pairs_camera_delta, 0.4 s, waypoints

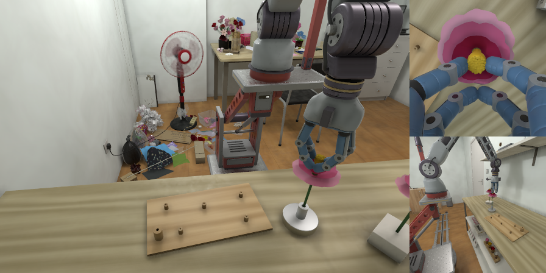R 239 50 480, 0 85 53, 75 34 -56, 15, tips 19 -16 147, 18 15 146, -18 6 146, -18 -7 146. Base. Camera 1327, -1 -84 -54

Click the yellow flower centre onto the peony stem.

position x=+0 y=+6 z=+3 rotation rx=-0.2 ry=+0.4 rz=-0.6 grip=-15 thumb thumb_x=+0 thumb_y=+4 thumb_z=-1 index index_x=+0 index_y=-5 index_z=-2 middle middle_x=+0 middle_y=-3 middle_z=-1 ring ring_x=+0 ring_y=+3 ring_z=-1 | base forward=+0 left=+0 turn_left=+0.0
